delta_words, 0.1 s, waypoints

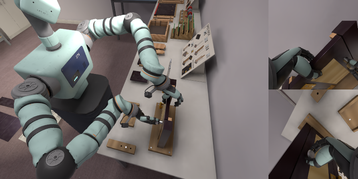R 73 575 249, 97 2 -26, 4 97 24, 21, tips 11 22 104, 20 56 105, 5 56 105. L 138 517 310, 0 100 0, -97 0 26, 36, tips 13 -15 105, 18 -63 105, 4 -64 105. Base. Camera 795, -5 79 61, 100 6 0

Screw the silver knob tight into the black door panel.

R right 1 down 2 near 1 tipaway 38 tipright 10 close 14t504514496i499494498m499495498 L right 3 near 1 tipaway 0 close 14t500486497i500500500m500499500 B500500500
